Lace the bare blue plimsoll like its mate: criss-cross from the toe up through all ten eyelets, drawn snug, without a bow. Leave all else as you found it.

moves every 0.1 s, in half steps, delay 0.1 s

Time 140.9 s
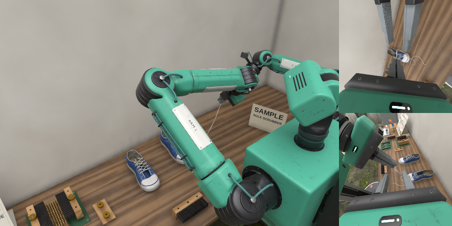C536 R565663505430554454445500583034e693661527 L556666500471579554552560440002e493603425

R473514479
R485508485
L501498496
hold
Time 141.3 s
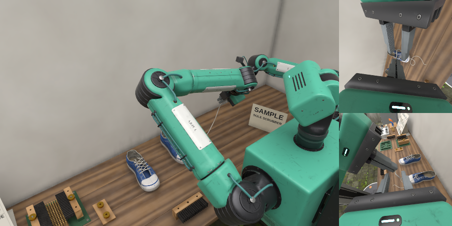C536 R561665502430555454445500583034e688662529 L556666500471579554552560440002e493603425

R502498498500500498466
hold
hold
hold
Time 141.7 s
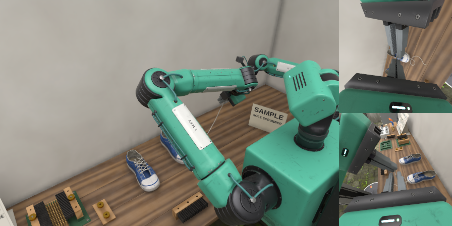C536 R561665502430555454445500583002e688662529 L556666500471579554552560440002e493603425

R499498496
hold
hold
hold
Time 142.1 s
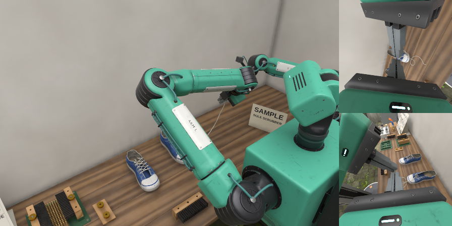C536 R561665502430555454445500583001e688662529 L556666500471579554552560440002e493603425

L497498495500500500513
L492498491500500500520
L485498487
L480498484
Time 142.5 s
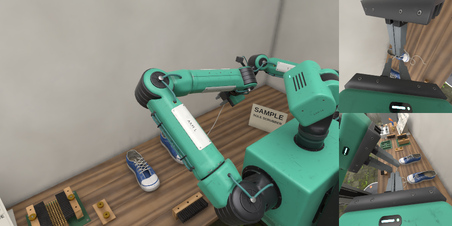C536 R561665502430555454445500583001e688662529 L555666499471579554552560440022e492603424

L487498488
hold
hold
hold
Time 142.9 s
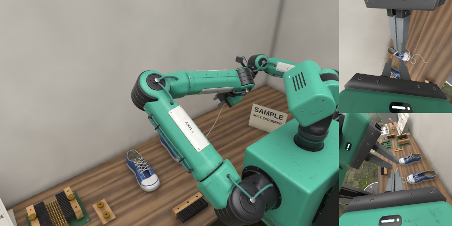C536 R561665502430555454445500583001e688662529 L553666498471579554552560440022e490603422

L499498496
hold
hold
hold
